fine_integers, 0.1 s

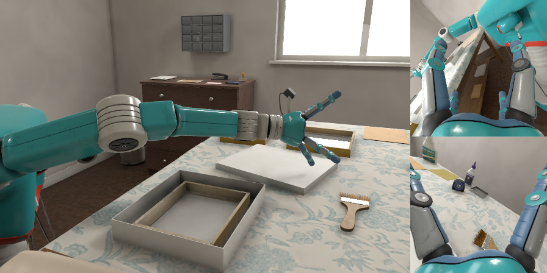R 837 -440 146, 94 -34 -9, -35 -86 -36, 126, tips 0 -104 100, 104 0 100, 0 104 100, -104 0 100. L 404 197 60, -42 -90 -7, -91 41 10, 126, tips 0 73 123, 73 0 123, 0 -73 123, -73 0 123. Camera 284 -1045 361, 34 90 -28, 94 -35 -1
83721,-43973,14571,-21580,8127,-21092,12610,0,-10389,10040,10396,0,10032,0,10397,10032,-10397,0,10032,40378,19730,6008,9866,-13901,7839,12610,0,7273,12311,7281,0,12307,0,-7281,12307,-7281,0,12307

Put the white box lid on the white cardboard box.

85708,-45239,14099,-20375,7966,-22397,12610,0,-10526,9875,10533,0,9864,0,10557,9853,-10536,0,9863,40377,19736,5995,9856,-13904,7843,12610,0,7274,12311,7282,0,12307,0,-7282,12307,-7282,0,12307
